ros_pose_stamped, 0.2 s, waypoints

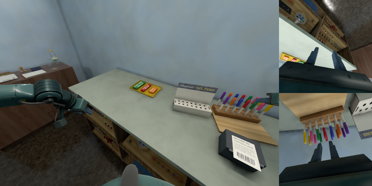R 412 -632 201, 72 -29 -63, 38 92 1, 23. L 467 244 139, 42 -7 -90, 17 99 0, 46. Base. Head -4 36. Camera 117 -7 494, 81 -6 -58, -8 -100 0
right_pose: {position: {x: 0.4115, y: -0.6322, z: 0.2009}, orientation: {x: 0.177, y: 0.884, z: -0.080, w: 0.424}}
right_gripper: {position: 0.0234}
left_pose: {position: {x: 0.4667, y: 0.2437, z: 0.1385}, orientation: {x: 0.084, y: 0.972, z: -0.018, w: 0.218}}
left_gripper: {position: 0.0456}
base: {forward: 0.0000, left: 0.0000, turn_left: 0.000}
head: {pan: -0.078, tilt: 0.621}

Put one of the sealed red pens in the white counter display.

right_pose: {position: {x: 0.4243, y: -0.6373, z: 0.1748}, orientation: {x: 0.177, y: 0.884, z: -0.081, w: 0.425}}
left_pose: {position: {x: 0.4670, y: 0.2433, z: 0.1386}, orientation: {x: 0.086, y: 0.972, z: -0.018, w: 0.218}}
base: {forward: 0.0002, left: -0.0004, turn_left: 0.000}
head: {pan: -0.078, tilt: 0.620}
